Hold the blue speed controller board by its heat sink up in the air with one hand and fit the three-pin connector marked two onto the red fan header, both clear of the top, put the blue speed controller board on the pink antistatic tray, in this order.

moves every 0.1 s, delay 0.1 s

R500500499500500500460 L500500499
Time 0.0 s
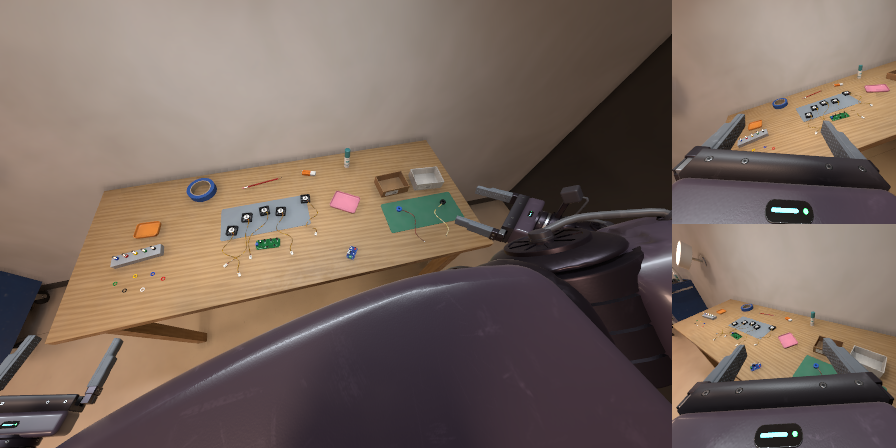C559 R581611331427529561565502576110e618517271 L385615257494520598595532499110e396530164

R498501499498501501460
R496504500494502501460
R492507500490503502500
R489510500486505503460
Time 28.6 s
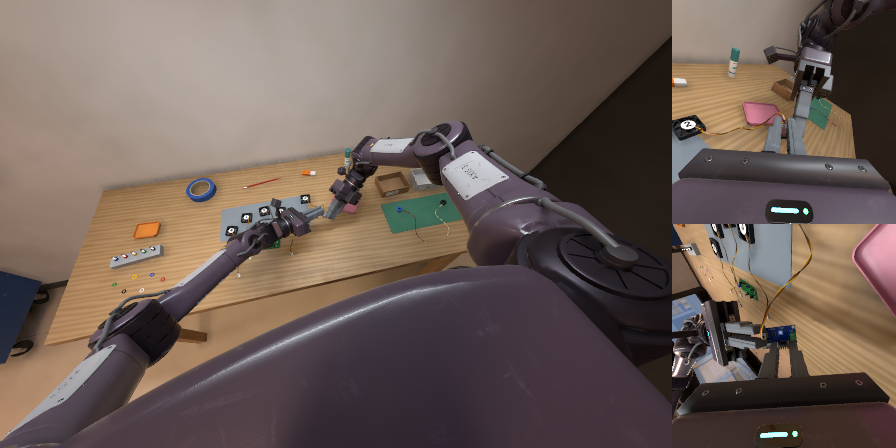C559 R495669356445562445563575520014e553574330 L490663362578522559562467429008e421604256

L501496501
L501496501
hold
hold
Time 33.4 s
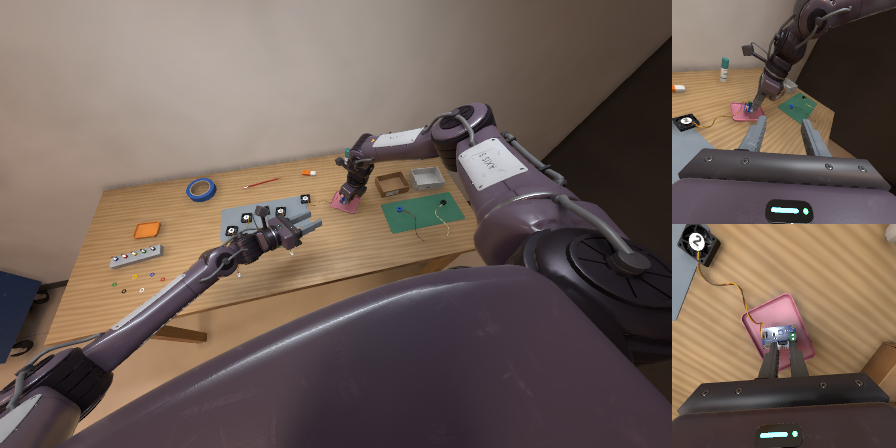C559 R515685387486598512565500576014e560567332 L486647343578522559562467429050e402602237

R501508499501500502500
R500506498
R500504498
hold
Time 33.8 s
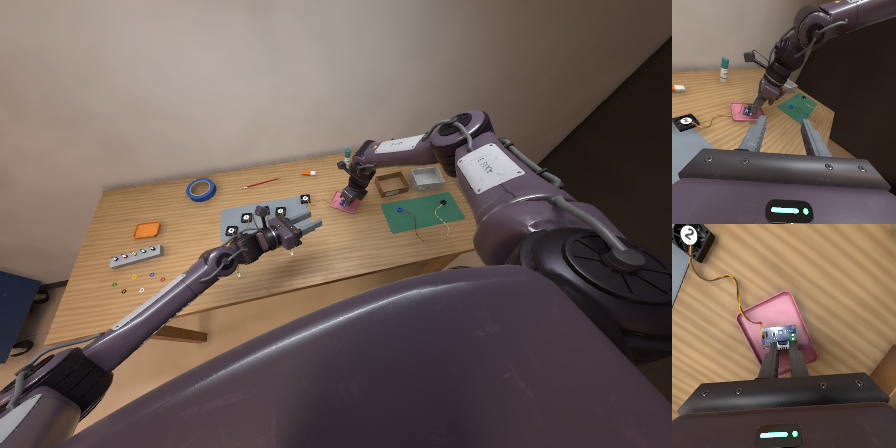C559 R515688387484598512565501576014e560570331 L486647343578522559562467429050e402602237

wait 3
R500499499500500500510
R500499499500500500503
R500496498
R501491497
R502484497
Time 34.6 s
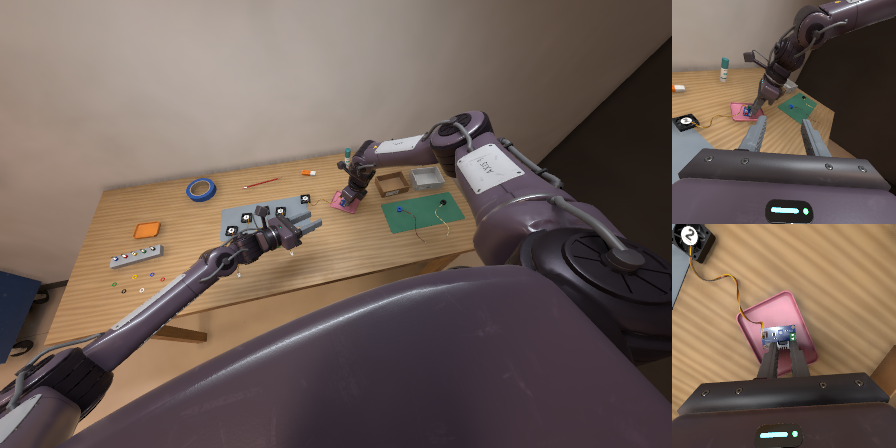C559 R515687386484598512565501576017e560569331 L486647343578522559562467429050e402602237

R503477496
R504471496500500500533
R504465496
R503462496
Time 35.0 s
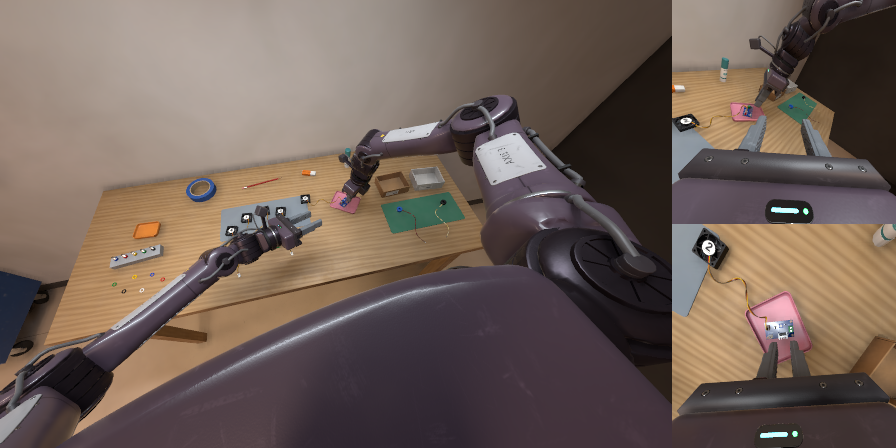C559 R516675385484598513565501576017e568560332 L486647343578522559562467429050e402602237

R503461495
R503465496
R502473497
R501483497
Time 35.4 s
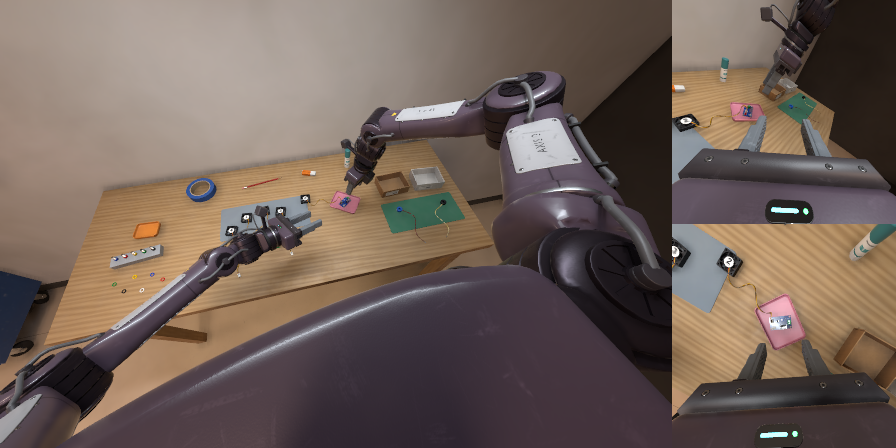C559 R517661385484598513565501576050e574554331 L486647343578522559562467429050e402602237

hold
hold
hold
hold
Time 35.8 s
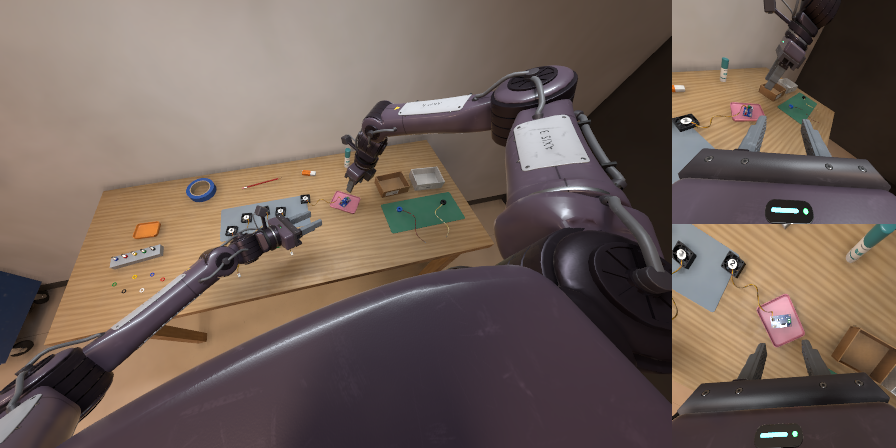C559 R518659384484598512565501576050e576552330 L486647343578522559562467429050e402602237

hold
hold
hold
hold
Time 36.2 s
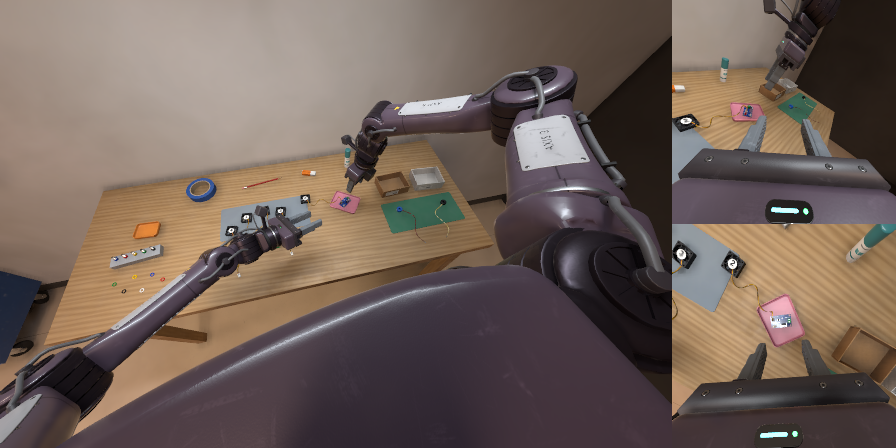C559 R518659384484598512565501576050e576552330 L486647343578522559562467429050e402602237

hold
hold
hold
hold
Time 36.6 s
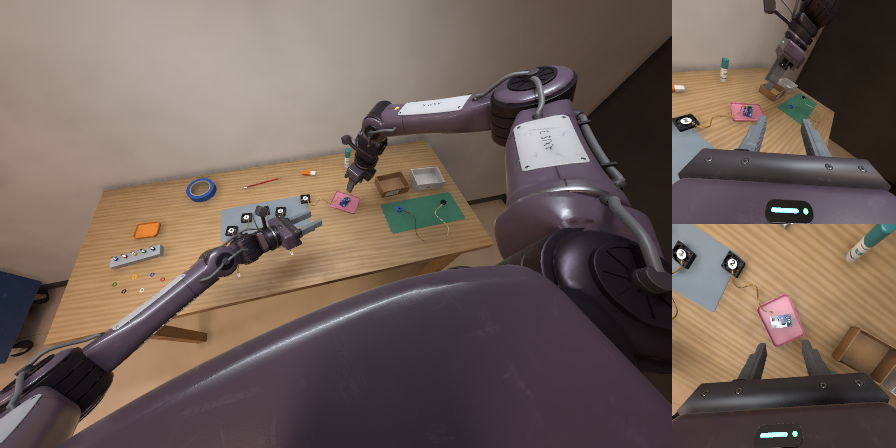C559 R518659384484598512565501576050e576552330 L486647343578522559562467429050e402602237

done
